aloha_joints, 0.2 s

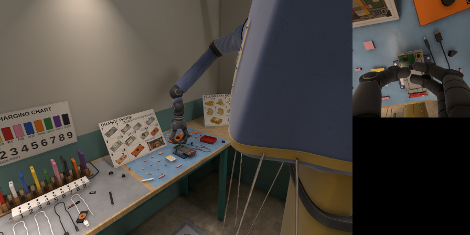R joints 86 69 -127 113 -52 -17 -97, 520 -489 65, 0 0 -100, -69 -73 -1, 1, tips 0 -13 159, 15 13 161, -15 8 159. Torso joints 918. Base. Camera 155 648 676, 30 -89 -33, -95 -30 -5
[1.496, 1.202, -2.214, 1.980, -0.904, -0.295, -1.697, 0.00, 0.000, -0.013, 0.159, 0.015, 0.013, 0.161, -0.015, 0.008, 0.159, 0.918, 0.000, 0.000, 0.000]

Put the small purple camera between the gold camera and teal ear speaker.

[1.411, 1.236, -2.132, 1.958, -0.916, -0.307, -1.747, 0.00, 0.000, -0.009, 0.157, 0.015, 0.007, 0.158, -0.015, 0.008, 0.159, 0.919, 0.000, 0.000, 0.000]
